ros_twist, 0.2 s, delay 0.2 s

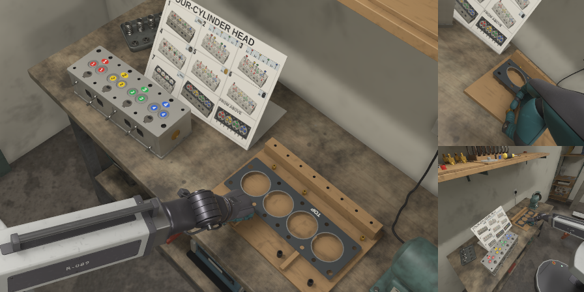R 632 14 16, 1 0 -100, 97 26 1, 0, tips 18 37 104, 19 57 103, 6 34 83, -8 30 74, -18 31 66. Base. Camera 266 -555 1274, 29 51 -81, 87 -50 0

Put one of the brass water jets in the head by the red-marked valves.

twist: {linear: {x: -0.004, y: 0.003, z: 0.007}, angular: {x: 0.00, y: 0.00, z: 0.00}}
gripper: {position: 0.000}
thumb: {thumb_x: 0.000, thumb_y: 0.000, thumb_z: 0.000}
index: {index_x: 0.000, index_y: 0.000, index_z: 0.000}
middle: {middle_x: 0.000, middle_y: 0.000, middle_z: 0.000}
ring: {ring_x: 0.001, ring_y: -0.003, ring_z: -0.010}
little: {little_x: 0.000, little_y: 0.000, little_z: 0.000}
cmd_vel: {linear: {x: 0.000, y: 0.000}, angular: {z: 0.00}}
